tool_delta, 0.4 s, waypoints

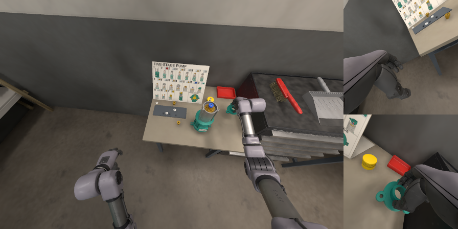R 454 705 448, 0 100 1, 20 -1 98, 40, tips 15 18 124, 23 73 125, 5 74 125, -12 43 55, -28 40 51. L -286 659 81, -5 100 -2, 12 -1 -99, 59, tips 15 -10 125, 24 -84 126, 5 -84 125, -14 -85 122, -36 -84 109. Base. Camera 1574, 0 87 49, 100 0 0

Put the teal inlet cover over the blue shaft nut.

R550471415500500500485t502523495i499489498m500489497r500500500l500500500 L500499500500500500501t500500500i500500500m500500500r500500500l500500500 B500500500
